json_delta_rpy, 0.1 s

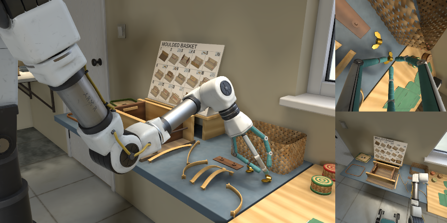R 649 -361 46, 32 -44 -84, 11 -86 49, 27, tips 0 -20 200, 17 10 200, -17 10 200. Base. Camera -170 -720 483, 69 66 -28, 69 -72 0

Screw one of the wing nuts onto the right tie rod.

{"arm": {"grip": 0.15}}
